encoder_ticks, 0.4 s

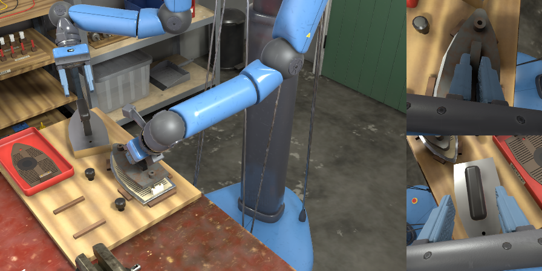R joints 57 -5 103 44 -109 82, 354 -365 933, 42 55 -72, 80 -61 0, 57. L joints -23 14 70 43 -81 90, 438 -101 868, -19 -65 -74, -96 29 0, 14. Torso joints 784. Base. Camera 1129 570 1623, -67 -45 -59, -55 84 -1
2693,1994,3223,2551,803,2978,57,1784,2207,2839,2537,1130,3075,14,784,0,0,2048

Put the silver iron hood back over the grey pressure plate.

2694,1993,3224,2551,802,2977,57,1786,2213,2802,2542,1153,3052,0,785,0,0,2048
